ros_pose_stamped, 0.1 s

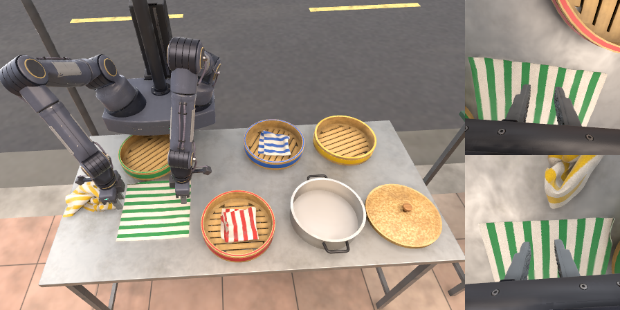R 463 -140 823, -1 5 -100, -100 -2 1, 32. L 461 96 822, 0 -10 -100, 100 3 0, 32. Base. Camera 1113 254 1796, -65 3 -76, 7 100 -2
right_pose: {position: {x: 0.4631, y: -0.1402, z: 0.8226}, orientation: {x: -0.715, y: 0.698, z: 0.019, w: 0.014}}
right_gripper: {position: 0.0324}
left_pose: {position: {x: 0.4608, y: 0.0959, z: 0.8223}, orientation: {x: 0.697, y: 0.715, z: -0.035, w: 0.034}}
left_gripper: {position: 0.0325}
base: {forward: 0.0000, left: 0.0000, turn_left: 0.000}

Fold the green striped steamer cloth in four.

right_pose: {position: {x: 0.4963, y: -0.1395, z: 0.8197}, orientation: {x: -0.712, y: 0.702, z: 0.008, w: 0.009}}
left_pose: {position: {x: 0.4953, y: 0.0934, z: 0.8195}, orientation: {x: 0.701, y: 0.713, z: -0.021, w: 0.022}}
base: {forward: -0.0002, left: 0.0001, turn_left: 0.000}
